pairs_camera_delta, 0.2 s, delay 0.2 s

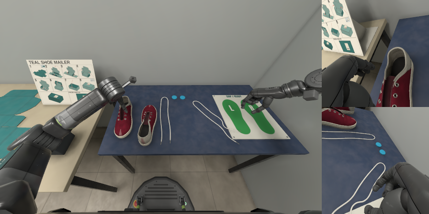R 430 9 524, -12 74 66, -71 -53 47, 17, tips 15 24 124, 15 70 126, 6 43 74, -10 40 66, -21 39 60. L -231 -9 609, 7 62 78, 72 51 -47, 96, tips 15 12 123, 21 -106 124, 4 -106 125, -13 -107 122, -28 -104 102. Base. Head 0 46. Camera 602, 0 -66 -75

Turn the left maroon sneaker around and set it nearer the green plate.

R: position x=+0 y=+0 z=+0 grip=-1 thumb thumb_x=+0 thumb_y=+0 thumb_z=+1 index index_x=+1 index_y=-1 index_z=+0 middle middle_x=+0 middle_y=+0 middle_z=+0 ring ring_x=+0 ring_y=+0 ring_z=-1 little little_x=+0 little_y=+0 little_z=+0 | L: position x=-2 y=-2 z=+8 rotation rx=-2.0 ry=-12.6 rz=-13.3 | base forward=+0 left=+0 turn_left=+0.0
